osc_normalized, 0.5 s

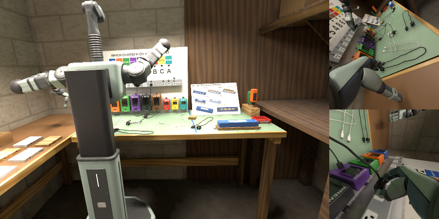R 573 -101 292, 66 1 -75, -1 100 0, 20, tips 13 23 105, 20 55 105, 6 55 105, -9 36 47. L 333 381 174, 0 -1 -100, -43 90 -1, 81, tips 13 10 103, 18 -89 104, 3 -90 105, -11 -90 102. Base. Camera -905 -416 447, 97 6 -25, 4 -100 -5

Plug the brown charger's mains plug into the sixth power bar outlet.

[0.059, 0.009, -0.006, 0.000, 0.009, 0.000, 0.88, 0.000, 0.000, 0.000, 0.000, 0.000, 0.000, 0.000, 0.000, 0.000, 0.000, 0.000, 0.000, -0.003, -0.001, 0.001, 0.000, 0.000, 0.000, -1.00, 0.000, 0.000, 0.000, 0.000, 0.000, 0.000, 0.000, 0.000, 0.000, 0.000, 0.000, 0.000, 0.000, 0.000, 0.000]
